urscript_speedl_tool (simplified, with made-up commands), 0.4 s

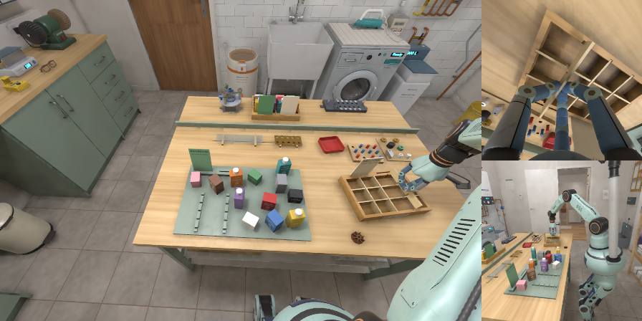R 611 607 361, 0 100 0, -99 0 -13, 0, tips 0 -10 146, 5 4 146, -6 4 146. Base. Camera 683, 0 78 62, 100 0 0

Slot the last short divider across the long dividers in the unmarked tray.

speedl(in_tool([-0.004, 0.000, 0.013, 0.07, 0.02, -0.01]), a=5)
rq_move(244)
set_thumb([0.000, 0.000, 0.000])
set_index([0.000, 0.000, 0.000])
set_middle([0.000, 0.000, 0.000])
set_base([0.000, 0.000, 0.000])
